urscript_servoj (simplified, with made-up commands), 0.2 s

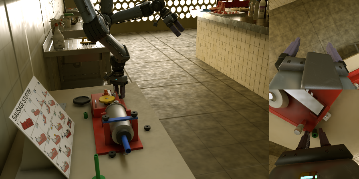R joints 30 16 -104 78 -40 -49 62, 177 -39 28, 0 0 -100, -97 26 0, 34. L joints -15 7 0 125 -2 -70 3, 466 275 347, 64 6 -77, -3 -99 -10, 94. Torso joints 727. Base. Camera 750 -1401 643, -31 88 -37, 95 32 -4
right: servoj([0.5159, 0.2734, -1.8113, 1.3693, -0.6975, -0.8558, 1.0804])
right: rq_move(164)
left: servoj([-0.2626, 0.1171, 0.0044, 2.1758, -0.0413, -1.2189, 0.0444])
left: rq_move(0)
set_torso([0.727])
set_base([0.000, 0.000, 0.0000])

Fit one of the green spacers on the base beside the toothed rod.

right: rq_move(235)
set_base([0.000, 0.000, 0.0002])
